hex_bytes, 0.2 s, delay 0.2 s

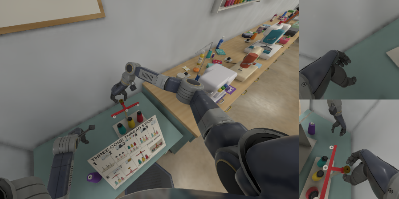R -189 518 408, 0 100 0, -96 -1 -30, 34, tips 15 22 124, 24 71 125, 6 72 125, -10 40 66, -21 39 59. L -400 634 198, 0 100 0, 70 0 -72, 50, tips 15 -15 124, 21 -79 126, 4 -79 125, -12 -80 122, -27 -82 109. Base. Camera 822, 0 78 62, 100 0 0

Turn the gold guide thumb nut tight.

800800800800800800A4F8008008008008008008008008008008008008008008008008008008008008007AC800800800800800800800800800800800800800800800800800800
